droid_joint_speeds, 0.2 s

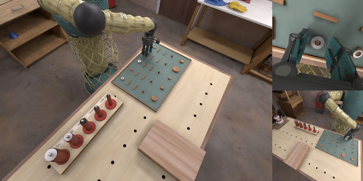R joints 103 1 65 110 -85 -63 -91, 511 224 939, 0 0 -100, 26 -96 0, 49. Torso joints 739. Base. Camera 1072 -382 1697, -37 35 -86, 63 78 4

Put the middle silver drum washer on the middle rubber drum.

[-0.05, 0.00, 0.00, -0.02, -0.05, -0.01, 0.00, 0.56, 0.002, 0.000, 0.000, 0.00]
